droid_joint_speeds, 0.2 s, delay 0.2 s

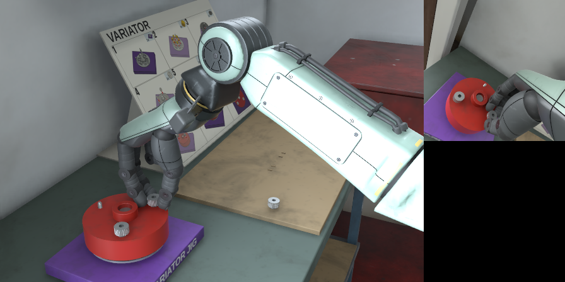R joints 9 7 107 3 -77 -5, 612 -53 892, -1 -1 -100, 100 -6 0, 13, tips 20 40 149, 31 72 151, 9 72 151, -13 48 80. Torso joints 704. Camera 238 451 1278, 44 -79 -43, -88 -48 0

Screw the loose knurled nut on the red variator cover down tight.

[-0.12, -0.03, 0.05, -0.35, 0.03, 0.58, 1.00, 0.007, 0.069, -0.020, -0.005, -0.032, -0.012, -0.005, -0.031, -0.013, 0.000, 0.000, -0.021, 0.000]
